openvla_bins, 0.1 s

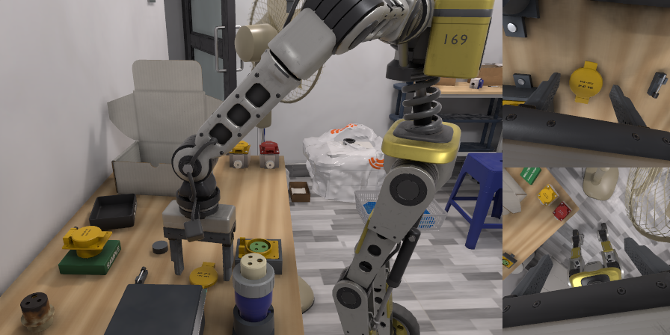R 134 -443 1068, 0 92 39, 48 -35 80, 110. L -84 177 670, 0 92 40, -98 -7 17, 76. Base. Camera 449, 0 -92 -39

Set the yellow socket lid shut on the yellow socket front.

128 128 128 128 128 128 255 128 129 129 128 128 128 177 128 128 128
